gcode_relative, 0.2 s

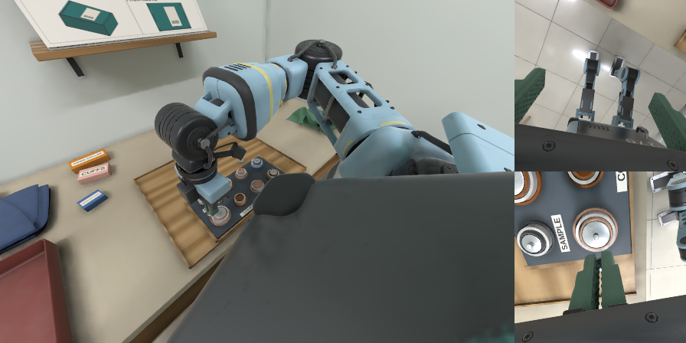R 387 -209 84, 1 1 -100, -98 17 -1, 5. L 345 122 320, 0 0 -100, 0 -100 0, 110. Base. Head -60 45. Camera 180 -70 434, 36 -61 -71, -86 -51 0

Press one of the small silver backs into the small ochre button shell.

T1 G91 G1 X-9.7 Y-42.4 Z-0.5 A0.0 B0.0 C0.0 S0.0
